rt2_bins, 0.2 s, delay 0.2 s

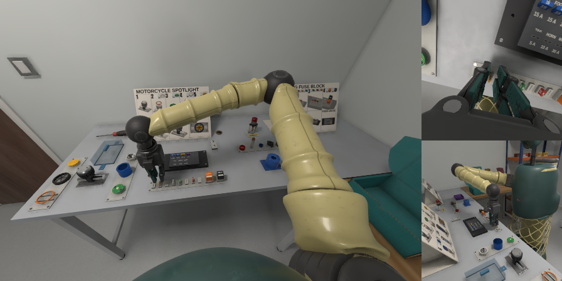R 549 51 52, 0 0 -100, -21 -98 0, 17. Base. Head -20 39. Camera 131 -30 534, 73 -27 -63, -34 -94 0

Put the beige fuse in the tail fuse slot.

0 128 128 123 128 128 128 216 128 128 128 128 128
